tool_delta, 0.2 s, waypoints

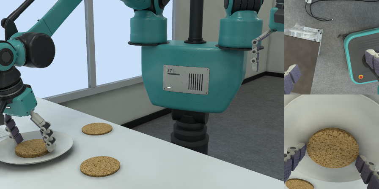R -278 337 754, 14 94 33, -92 0 39, 95. L 357 163 796, 0 100 0, -92 0 39, 116. Camera 363, 0 27 96, 100 0 0

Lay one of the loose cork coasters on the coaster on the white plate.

R500500500500500500519 L500500500
